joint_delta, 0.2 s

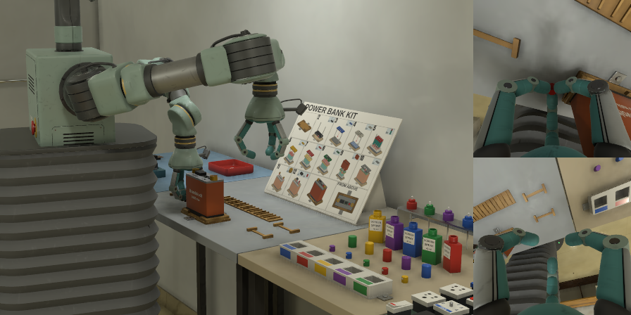R joints 108 42 -103 113 -110 102 -14, 451 -195 200, 0 0 -100, -63 -77 0, 45, tips 0 -31 133, 27 15 132, -26 15 133. L joints 87 36 -112 131 -134 88 46, 348 144 24, 0 0 -100, 89 -45 0, 8, tips 0 12 132, 10 -6 132, -11 -6 132. Torso joints 350. Base. Camera -219 -1910 577, 32 93 -20, 94 -33 -1

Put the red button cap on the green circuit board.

R500500500501500500500499t500500500i500500500m501501500 L568508546531580540481492t500497498i496502497m504502498 B500500500
